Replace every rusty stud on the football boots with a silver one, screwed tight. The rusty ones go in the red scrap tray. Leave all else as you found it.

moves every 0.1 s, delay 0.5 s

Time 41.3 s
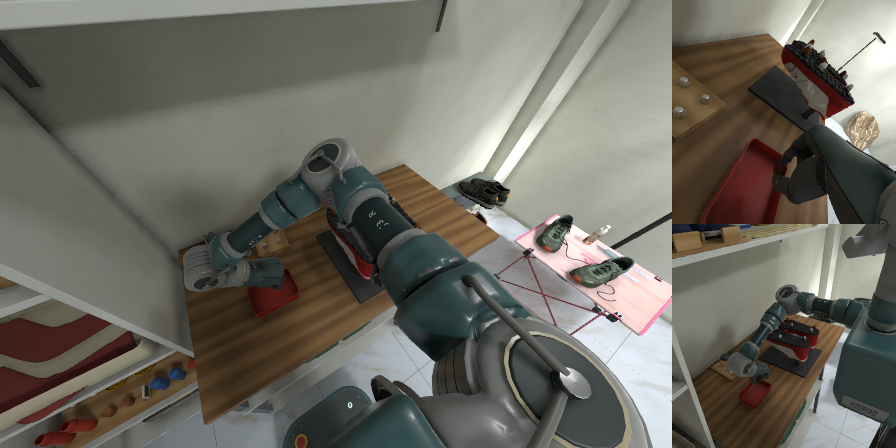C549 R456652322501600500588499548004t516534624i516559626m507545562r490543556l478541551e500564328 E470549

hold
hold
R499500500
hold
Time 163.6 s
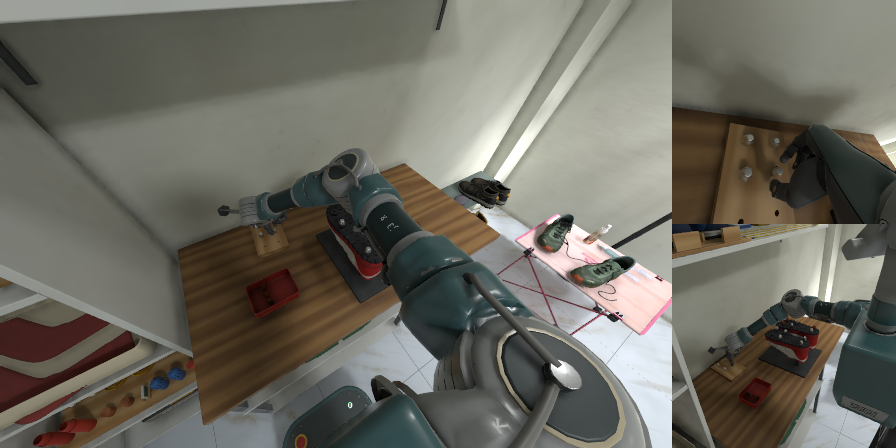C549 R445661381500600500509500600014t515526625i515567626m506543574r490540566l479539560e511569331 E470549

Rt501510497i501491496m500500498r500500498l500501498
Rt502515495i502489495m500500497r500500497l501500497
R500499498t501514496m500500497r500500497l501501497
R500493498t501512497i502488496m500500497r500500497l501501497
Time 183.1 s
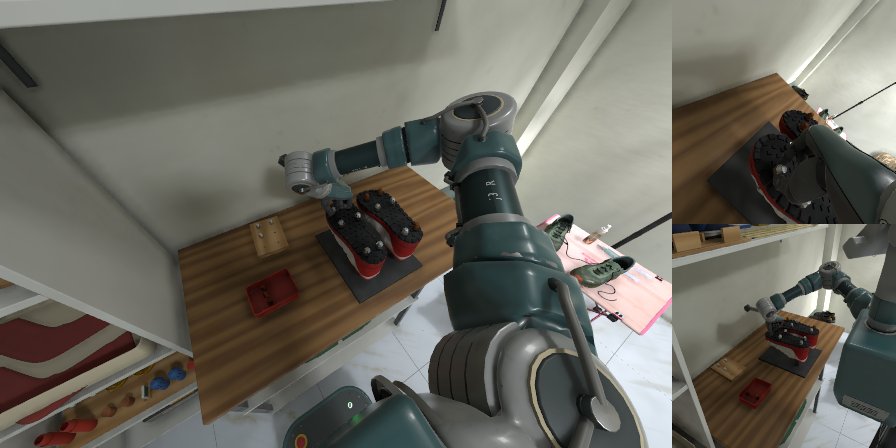C549 R501624368500600500581500559002t514534624i516559625m507544569r490541561l479541555e556546333 E470549

R499498499500553500500
R499498499501553500500e494508501
R499498499501553500500t508534483m500501499r500501499
R499498499501554500500
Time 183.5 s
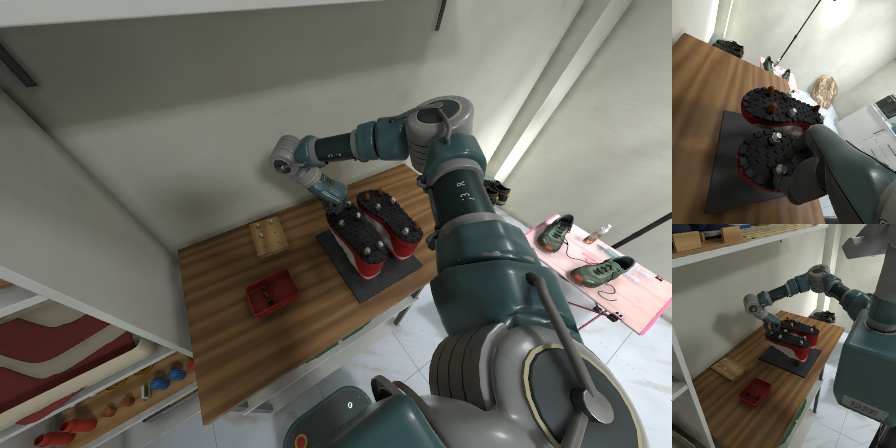C549 R501624368500600500599500489002t513534624i516559625m507544566r490541558l478541553e544548335 E470549

R500499499500554501500
R500499500500553501500
R500499499501553500500
R500499499501552500500
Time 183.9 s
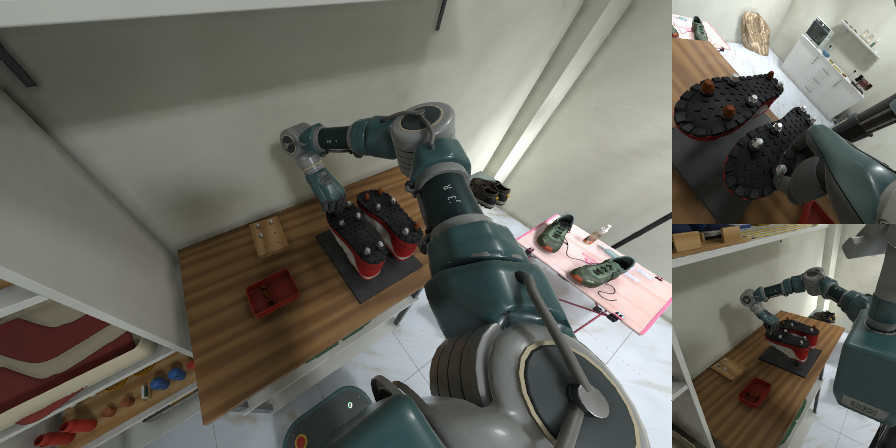C549 R500624368501600500565500424002t513534624i516559625m507544563r490542557l478542551e539551335 E470549

R501499499501547500500
R501499499500540501500
R500499499500531500500
R500499499501524500500
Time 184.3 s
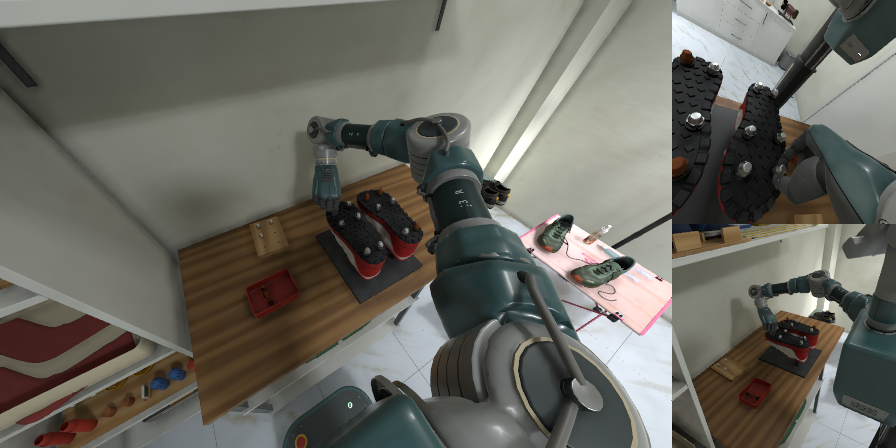C549 R500624368500600499506499400003t515534624i516559625m507545563r490543556l478542551e546555335 E470549

R500499499501518500500t511534484i506466482
R500499499501514501500
R500499499501511500500t513534483
R500499499501510500500
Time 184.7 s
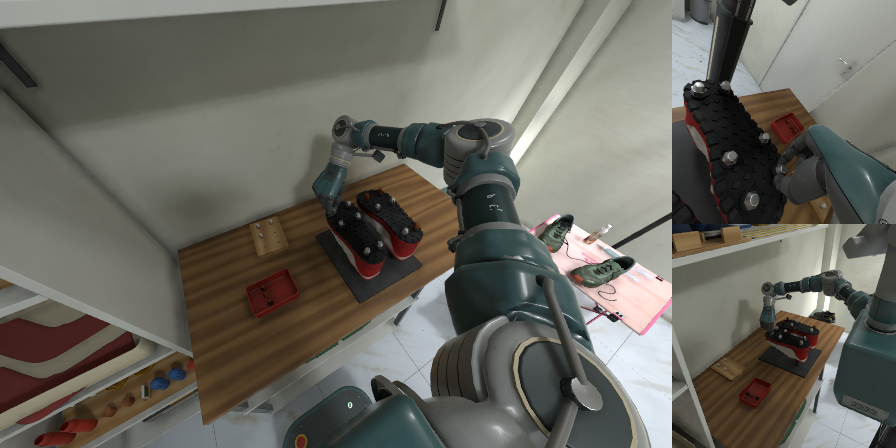C549 R500624368500600499439499421002t512535624i517559625m507545563r490543556l478542551e561555332 E470549

R500499499501508500500
R500499499500507500500t514534483
R500499499500506500500
R500499499501506500500t515535483
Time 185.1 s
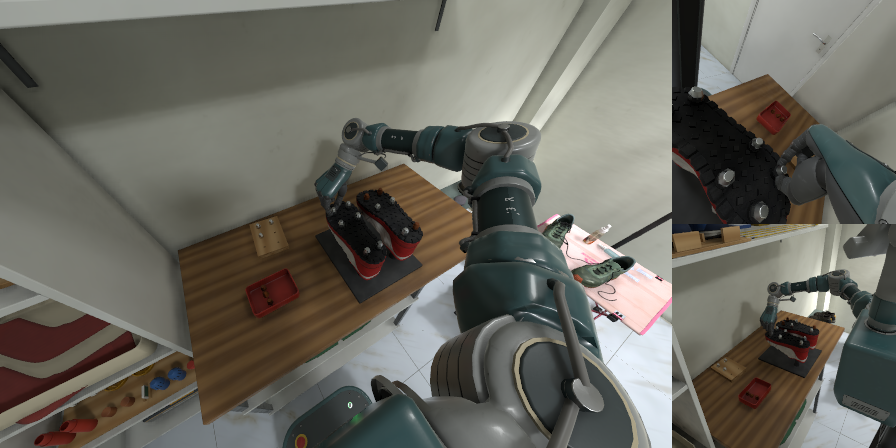C549 R500624368500600499422499438002t510535623i517558625m507545563r490543556l478542551e568555329 E470549

R500499499501505500500
R500499499501504500500t516535483i506467482
R500499499501504500500
R500499499501504499500
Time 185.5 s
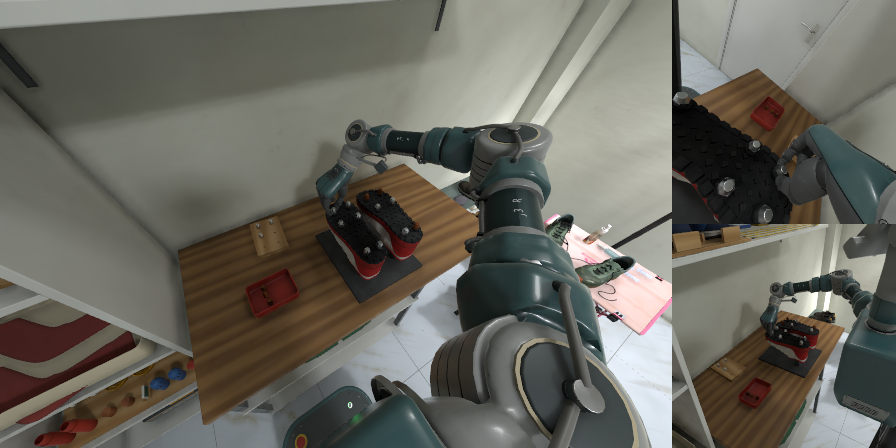C549 R500624368500600499415499447002t510535623i517558625m507545563r490543556l478542551e571555328 E470549

R500499499500503499500t517535482
R500499499500503500500
hold
hold
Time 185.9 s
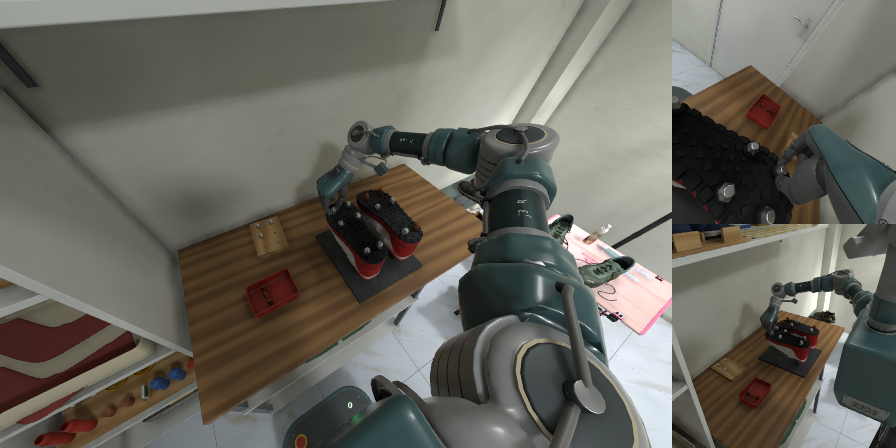C549 R500624368500600499412499452002t510534624i517558625m507545563r490543556l478542551e573555327 E470549

R500499499501503500500t518535482
R500499499500505499500
R500499499500505499500
R500499499500504500500
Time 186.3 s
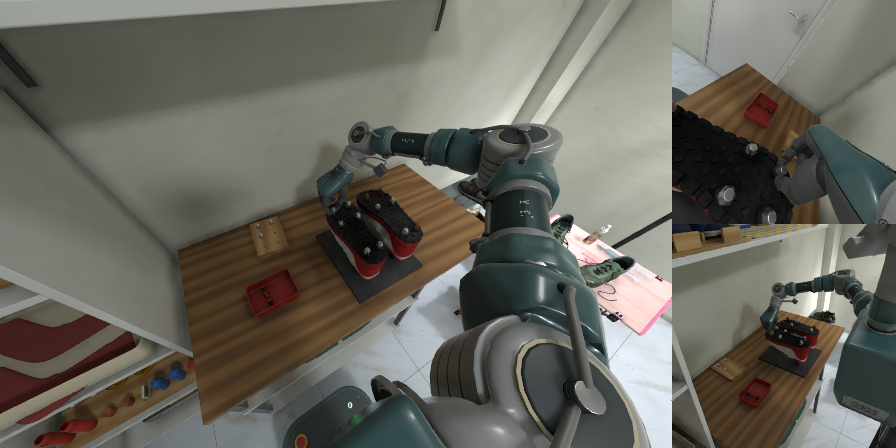C549 R500624368500600499410499456003t511534624i517558625m507545563r490543556l478542551e574555326 E470549

Rt519536481i506468482
hold
hold
R500499499501498500500t511519493i502482493
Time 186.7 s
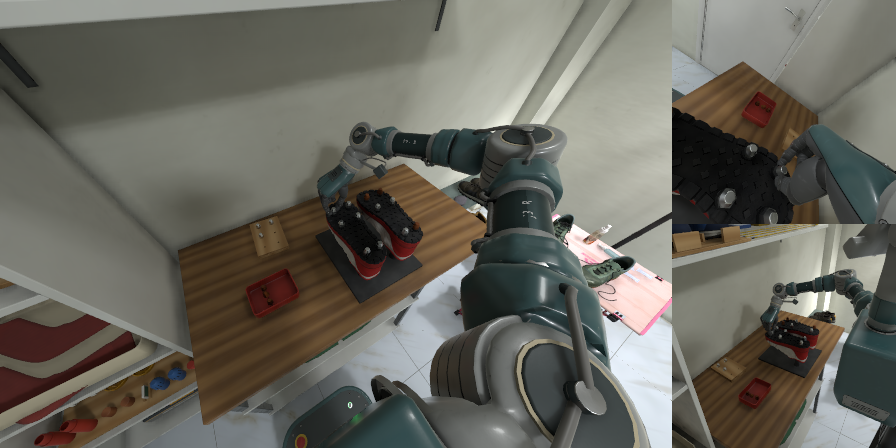C549 R500624368500600499409500459003t511534624i517558625m507545563r490543556l478542551e575555326 E470549

R500499499501494500500t499500500i499500500
R500498499500493500500t500499500i500501500
R500496499500494499500t501499500i500501500
R500489499t501498500i500501500e496494502
R501480500t501497500i500501500e499489500
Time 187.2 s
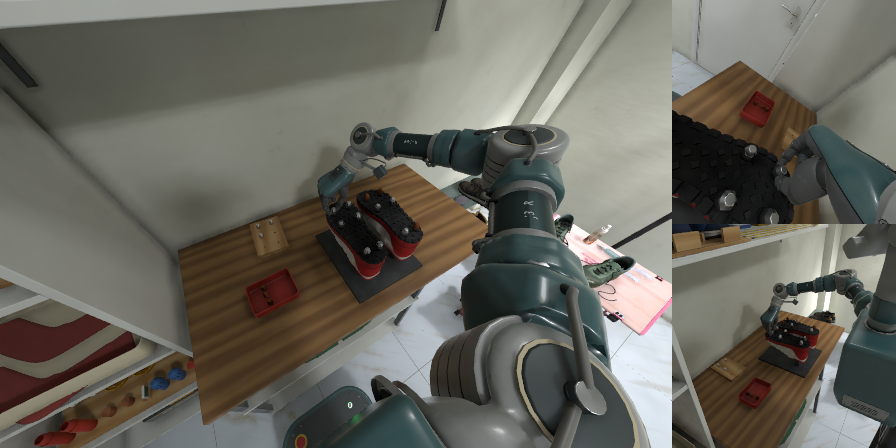C549 R500624368500600499408499461003t511534624i517558625m507545563r490543556l478542551e576555326 E470549

R511475505t502492500i499507499m500499504r500500503l500500502e503490498
R523476511500499500500t503490500i499510499m500499506r500499504l500499503e506497497
R537485520500498500500t503493500m499500506r500497504l501497504e506502497
R545495525500497500500m499500506r500498505l501498505e501503500
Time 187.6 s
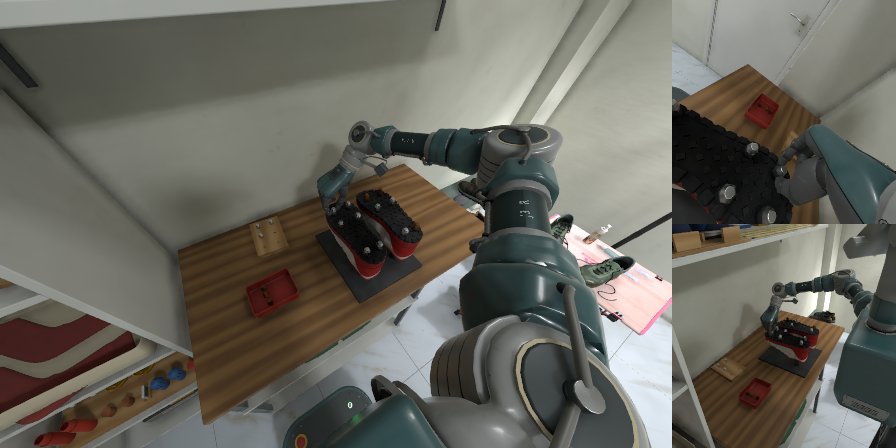C549 R500624368500600499412500453006t510532624i517562626m507545563r490543556l478542551e574555327 E470549

R545502525500497500500i499501500m500500505r500499505l500500503e497503502
R539502522500497500500m500499504r500501503l500500503
R527506515m500500502r500500502
R516508509500498499500r500500502
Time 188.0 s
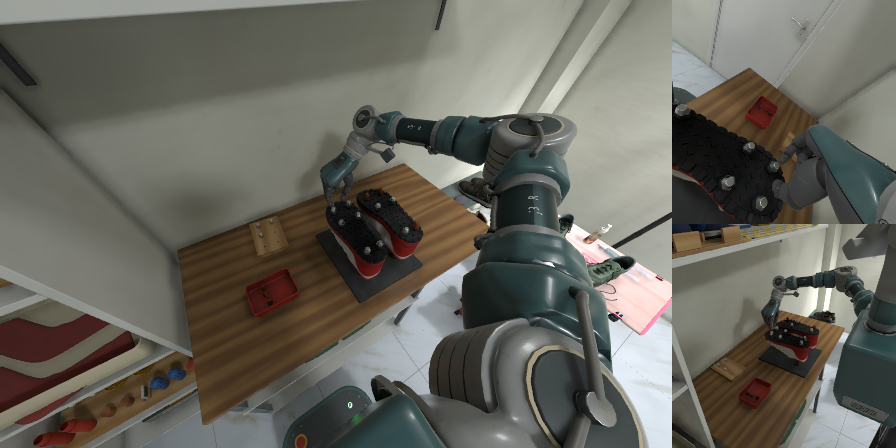C549 R505615371500600500412500452016t512525624i516568625m507544567r490542559l478541553e576551326 E470549

R506506503l501500501
R502502500
Rt501500500l500500501
hold
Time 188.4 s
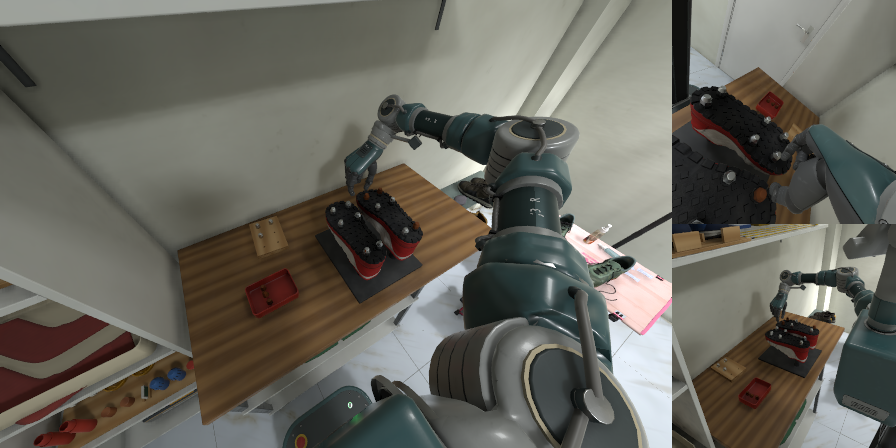C549 R522615381499600500414499449021t514522624i515572625m506544573r490540564l478539558e576552325 E470549

hold
hold
R499499498
R498499497
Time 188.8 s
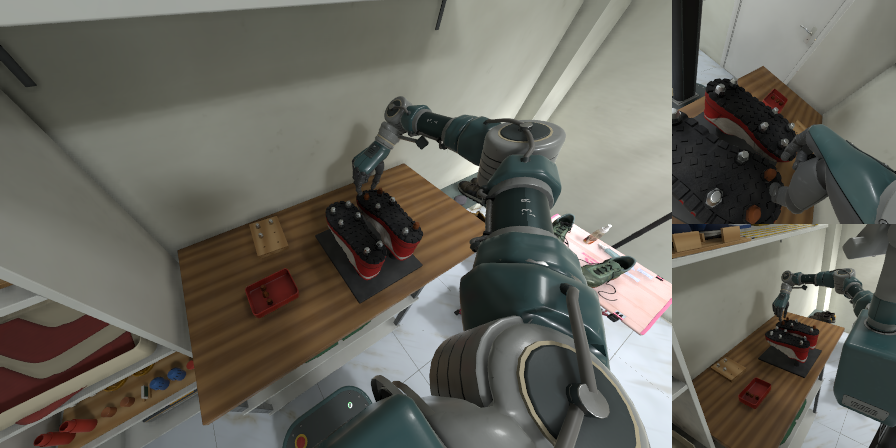C549 R527617384500600499415500447021t514522624i515572625m506544574r490540566l479539559e574553326 E470549

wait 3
R500507499500502500500t500504500i500496500
R501514499500503500500
R502516499500503500500i500496500
R501512498500502500500t500503500i500496500
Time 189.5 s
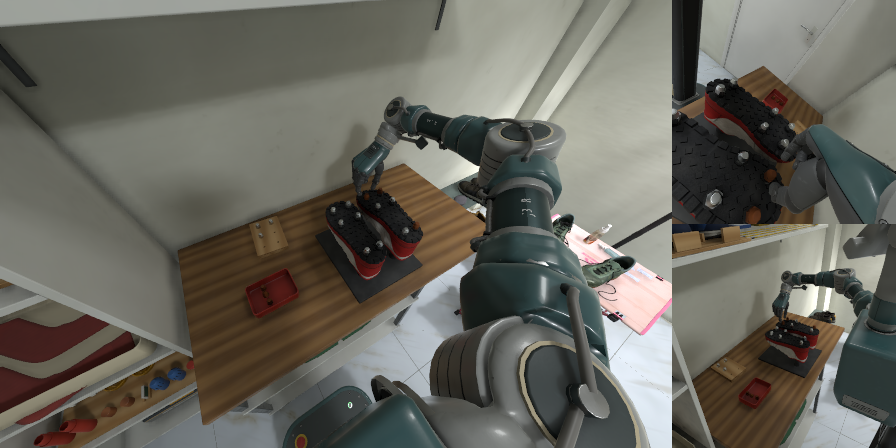C549 R526617384500600500415500447021t515522624i515572625m506544574r490540566l478539560e574553326 E470549

R500507498i500496500
R499503498501501500500t500502500i500495500
Rt500503500i500495500
R500499498i500495500
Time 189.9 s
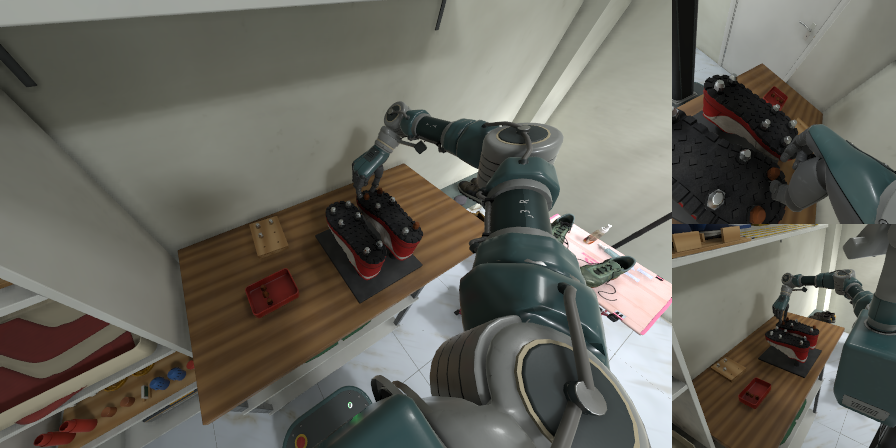C549 R527621384500600499414500450017t515525624i515569625m506544574r490540566l478539560e574554326 E470549

Rt500503500i501495500
Rt500503500i501495500
Rt500503501i500500499
Rt500503501i500501500
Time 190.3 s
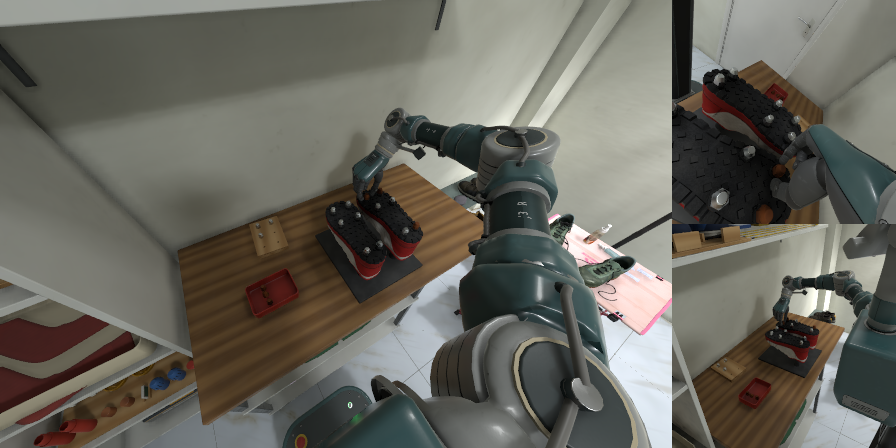C549 R527624384500600500413500451012t515527624i515564625m506544574r490540566l478539560e574556326 E470549

Rt500504499i501492498
Rt501516494i503479493m500500497r500500497l501501498
Rt503526488i506469486
R500499498500499500500t503529487i506468484m500500497r500500497l501500497
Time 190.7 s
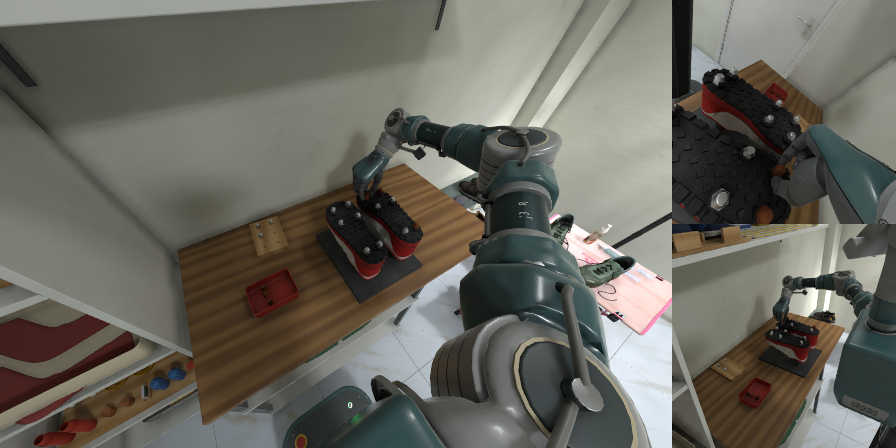C549 R527624384500600500413500451006t515531624i516560626m506544574r490540566l478539560e575556326 E470549

R500499498500493500500t503530487m500500497r500500497l500500498
R500499498500486500500m500500497r500500497l500500498
R500499498500480500500m500500497r500500497l500500498
R500499498500477500500m500500497r500500497l501501498
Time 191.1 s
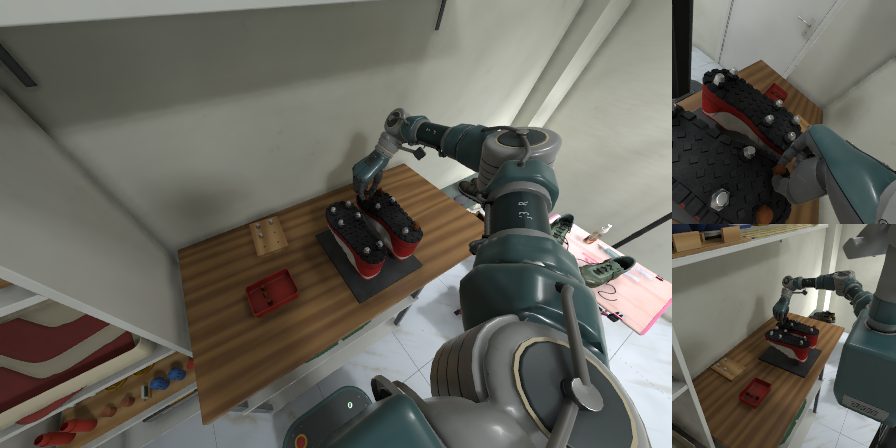C549 R527624384500600500413500451004t515533624i516559625m506544572r490540565l479540559e575556326 E470549

R500499498500473500500
R500499497500471499500i506468484m500500497r500501497l500501498
R500499497500467499500
R501499497500463499500t495528487m500500497l500500498
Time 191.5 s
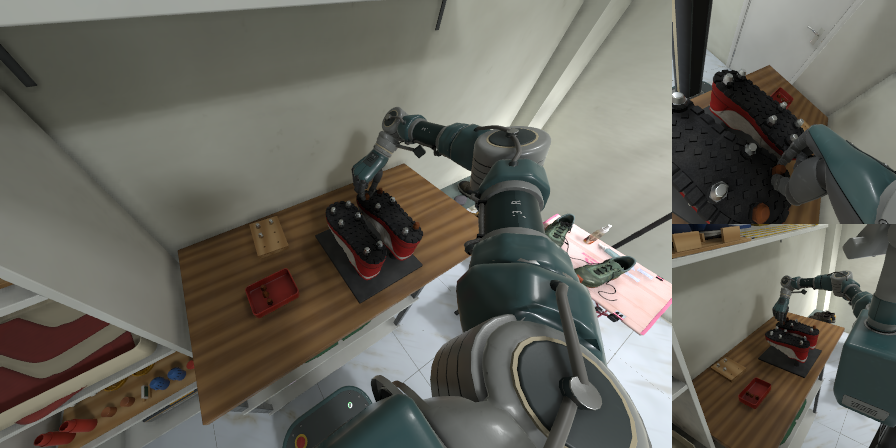C549 R527624384500600500419500441003t517533624i516558625m506544569r490540561l479540556e572556327 E470549

R501499497500454499500
R501499497500446499500t493528487i507467483m500501498r499501499l500501499
R501499497500441500500
R500499498501440500500e489485502
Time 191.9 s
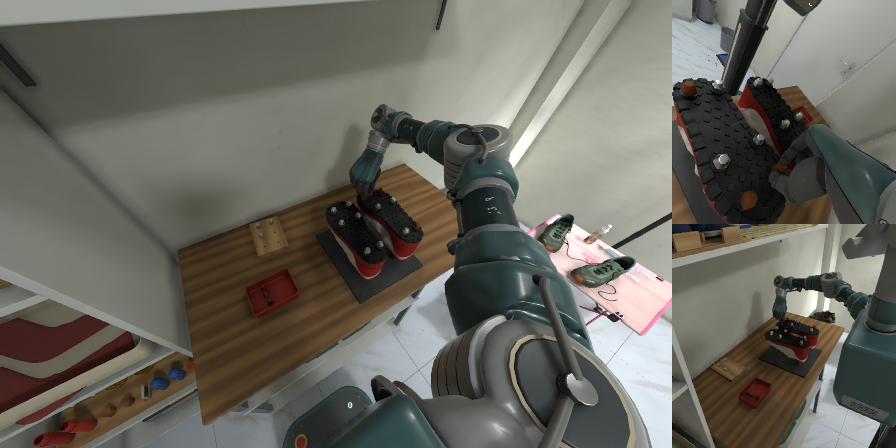C549 R527624384500600500447500415003t522534624i516558626m506544565r491541558l479541553e562558331 E470549

R499499498501440500500r500502499
R499498498501440499500
R499499498500440500500
R499499498500439500500
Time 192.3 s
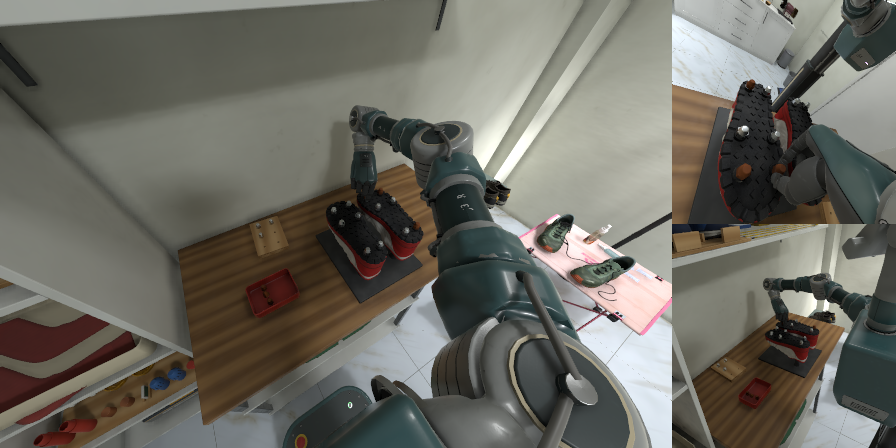C549 R527624384500600499510499401003t516534624i516559626m506545563r490541556l478541551e549558335 E470549

R499499498500440500500t505529487
R499499498500440501500
R499499498500440501500e542494486
R499500498500440501500e550507482
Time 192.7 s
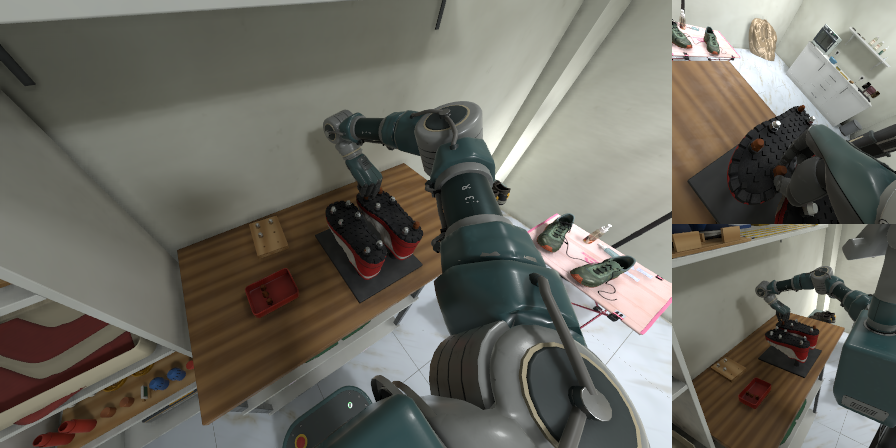C549 R527623383501600500581499441003t512533623i516558626m507545562r490543556l478542551e549550334 E470549

R500500498500440501500
R500500498500440501500t506530487i506469484
R499500497500439501500e553515468
R499500497499440501500
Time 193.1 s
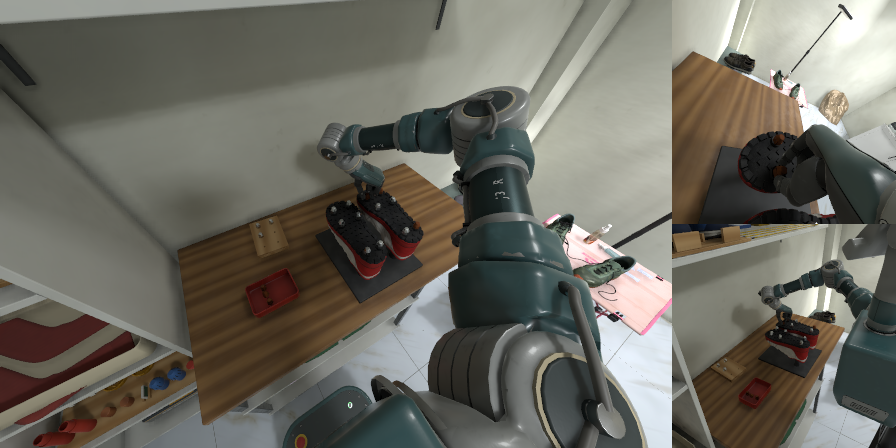C549 R528623383501600500598500520004t512533623i516558626m507545562r490543556l478542551e560544331 E470549

R500500498499445501500
R500500497500450502500
R500500497500461502500
R500500497500479502500
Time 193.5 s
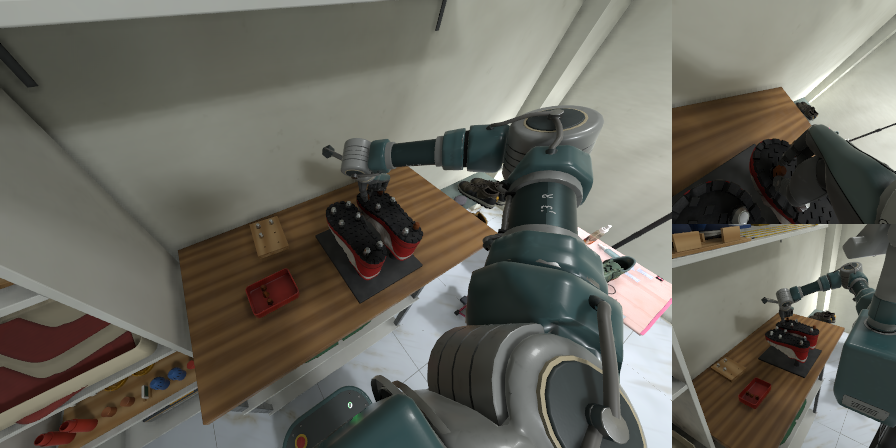C549 R527624384501600500551500586004t513533624i516557626m507545562r490543556l478542551e579547323 E470549

R500500497500493501500
hold
hold
R500501497499502501500t503525490i504475488
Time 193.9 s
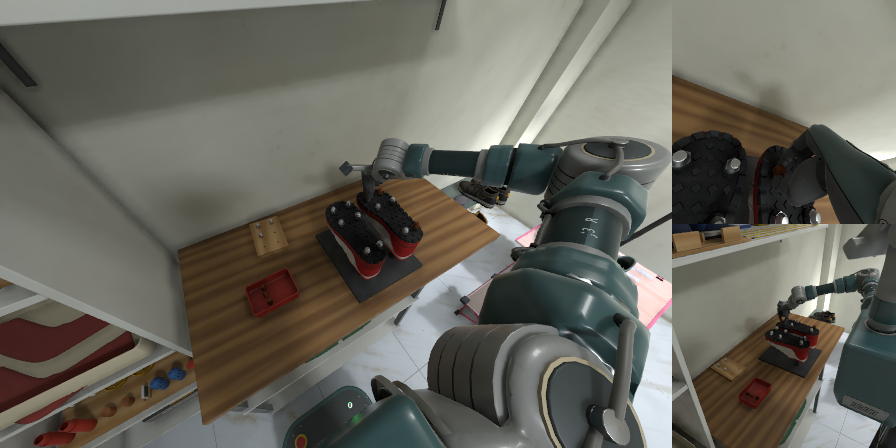C549 R527623384501600500480500598004t514533624i516558626m507545562r490543556l478542551e595552312 E470549

R500501497499503501500t501510497i501490496
R500500497499505501500t500499500i500501500
R500500498500509501500
R500501498500526500500t500498500i500501500
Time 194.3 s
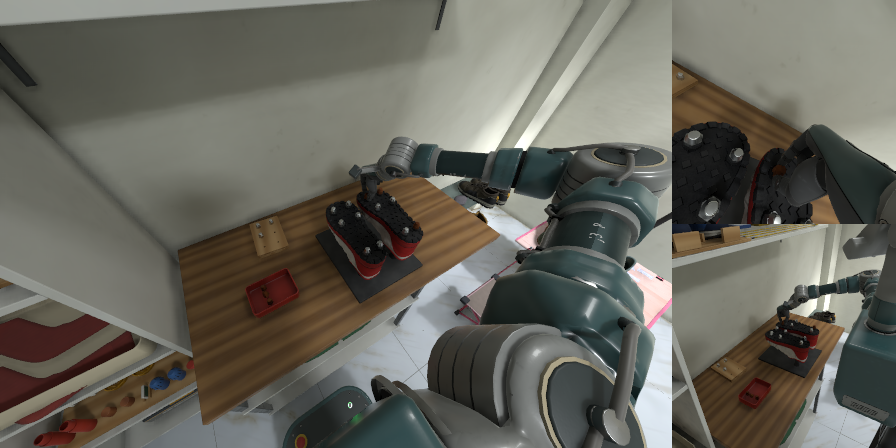C549 R527623384501600501468500595004t515533624i516558626m507545562r490543556l478542551e597553309 E470549

R499500497500543500500t500497500
R497499497500554500500t500495500i499504499m500500501r500499501l500500501
R497498498501557500500t500495500i499507499m500499505r500498504l500498503
R498498498501558500500t500497500m500499504l501497504
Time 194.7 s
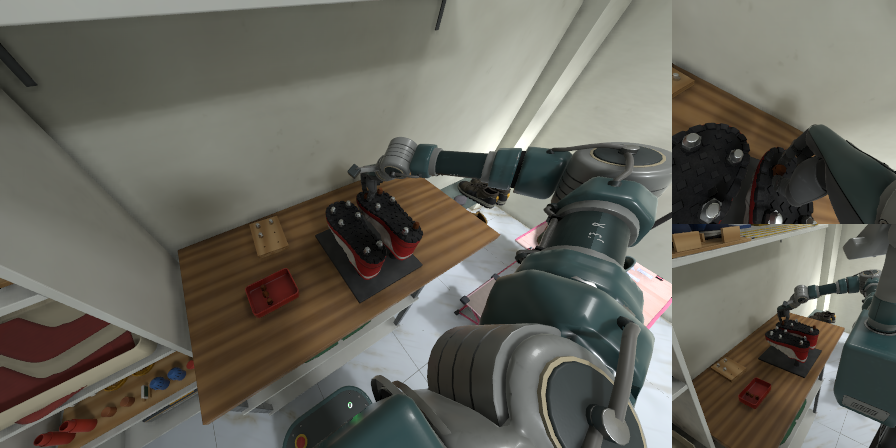C549 R527623384500600500472500596006t515532624i516560626m507545562r490543556l478542551e597553310 E470549

R498499498500558500500i499503500m500499507r500499506l500499504
R498499498500558500500m500501504l500500503e454499525
R498499498500557500500i500499500m500501504r500500502l500500503
R498498498500557500500m500500502r500500502
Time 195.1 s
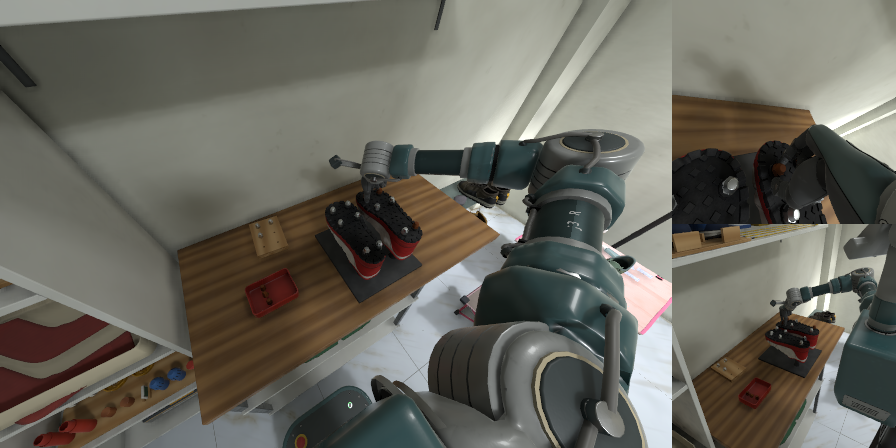C549 R527624384500600500530500595012t514528624i516563626m507545563r490542556l478542552e590552316 E470549

R498499498500558500500m500500502r500500502e459509515
R498499498500558500500m500500502r500500502l501500501e461505512
R498499498500557500500r500500502e462500510
R498498499500556500500l501500501
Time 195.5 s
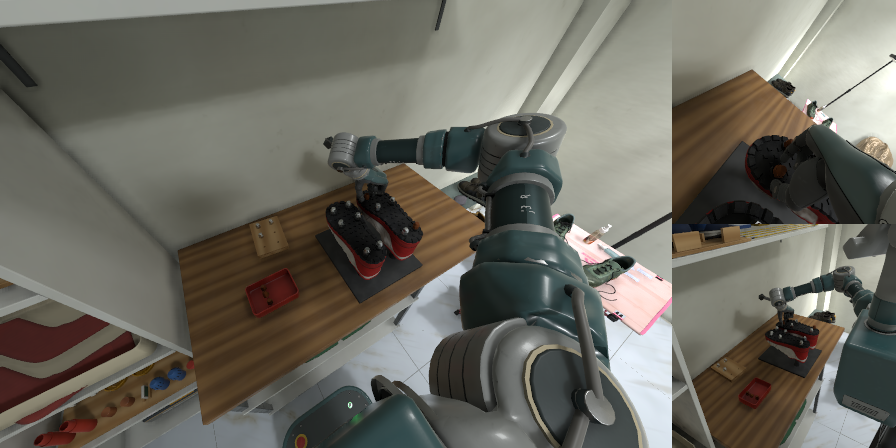C549 R527624384500600500589500545016t514526624i515569625m507544570r490541563l478540557e573551327 E470549

R499498499500556500500m499499501r500499501
R500500498500556500500
R500500499500557500500
R500499498500557500500
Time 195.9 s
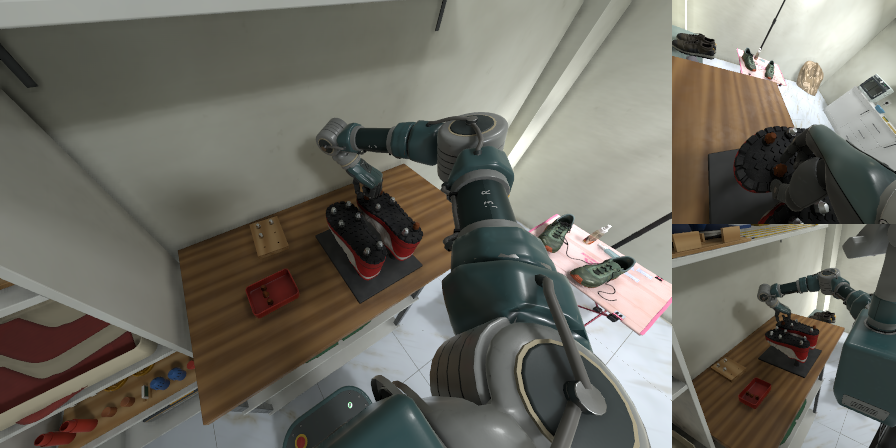C549 R527624383500600500594500467016t514526624i515568625m507544573r490541565l479539559e558554333 E470549

R500499498500556500500
R501499498500556500500
R501500498501556500500
R501500498501557500500
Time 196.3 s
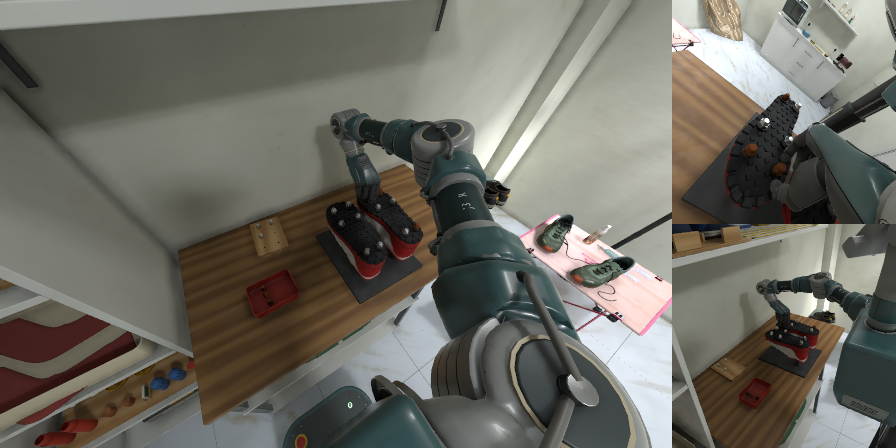C549 R527624383500600500543500410015t514526624i515568625m506544574r490540566l479539559e548557335 E470549

R501499497501557500500
R500499498500557500500
R500499498501557500500
R500499498501557500500
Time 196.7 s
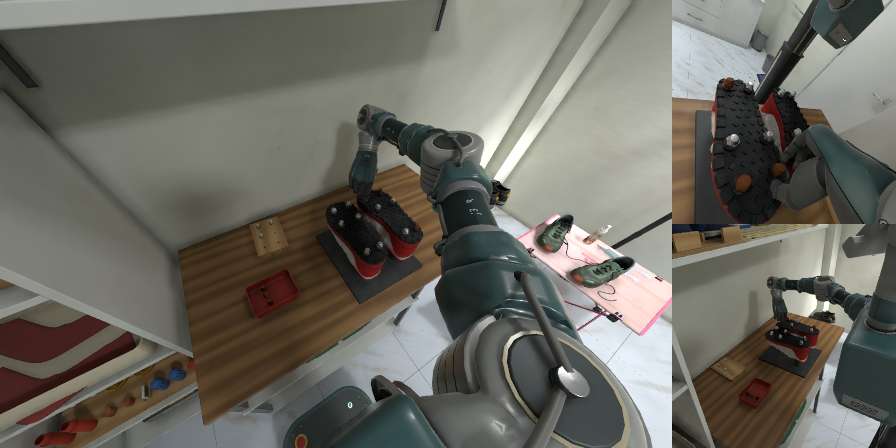C549 R527624384500600499466500406015t514526624i515568625m506543574r490540566l479539559e553561334 E470549

R500499497501555500500
R499499497501537501500
R498499498502516501500
hold
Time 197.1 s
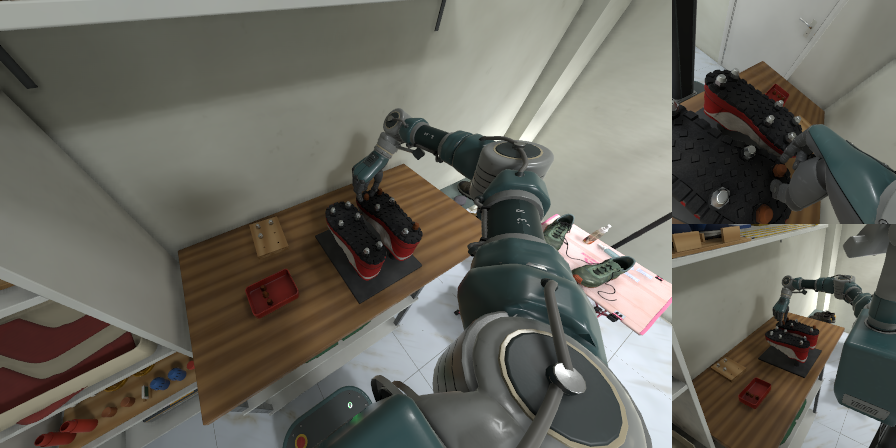C549 R527624384501600499413500450015t514526624i515568625m506543574r490540566l479539559e574561326 E470549

hold
hold
R500499497
Rt501501501i500498500
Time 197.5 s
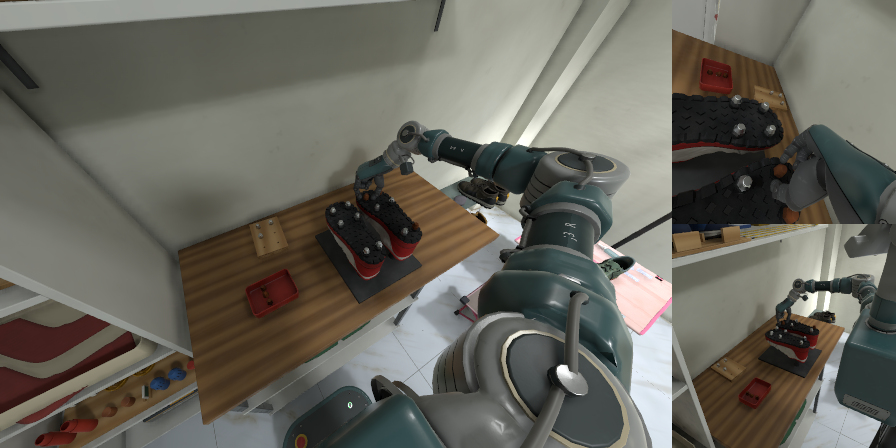C549 R527624384500600499402500520015t514526624i515568625m506543574r490540566l479539559e591559315 E470549

R500499498500498500500t501503501i500495500
R501499498500496500500t501504500
R500499498500496500500t500506500i500495500
R500499498500497500500t500505500i500495500
